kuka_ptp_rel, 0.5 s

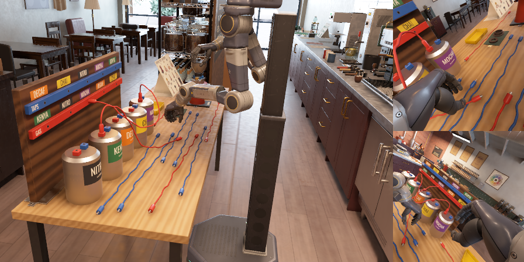R joints -10 -26 69 128 89 -90 -56, 292 -273 395, 37 31 -88, 78 41 47, 26, tips 15 26 124, 21 67 125, 4 68 125, -12 68 121, -28 70 109. L joints -36 -6 -1 88 9 -42 7, 355 -53 133, -9 -22 -97, -87 49 -3, 21, tips 15 -29 124, 21 -64 125, 4 -65 126, -12 -65 121, -28 -68 109. Torso joints 825. Base. Camera 19 1551 734, 13 -92 -37, -99 -16 4

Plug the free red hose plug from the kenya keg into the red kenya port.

R: GRIP(26.8)
L: PTP_REL {A1 -2.34, A2 4.45, A3 -5.83, A4 -17.75, A5 -20.70, A6 13.76, A7 22.78}
L: GRIP(20.3)
